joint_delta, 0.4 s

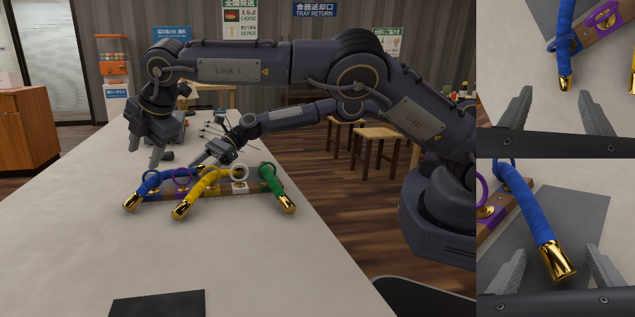R joints -27 92 -4 18 39 35 113, 720 273 18, 41 77 -49, 89 -45 4, 70. L joints 29 47 13 34 -11 67 64, 676 502 143, 50 -7 -86, -87 -3 -50, 54. Torso joints 357. Camera 184 909 341, 49 -80 -33, -86 -52 -2

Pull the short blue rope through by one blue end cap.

R503435520600510470463500 L500499500501500500500500
